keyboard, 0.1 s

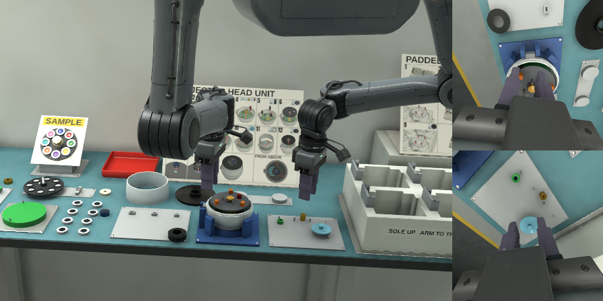R 239 666 1285, 1 100 0, 49 0 87, 31. L -14 642 1270, 0 100 0, 31 0 95, 27. Base. Camera 780, 2 40 92, 100 -4 0

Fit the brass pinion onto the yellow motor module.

R> d1 f11 w11 q3 L> a23 r3 s2 e8
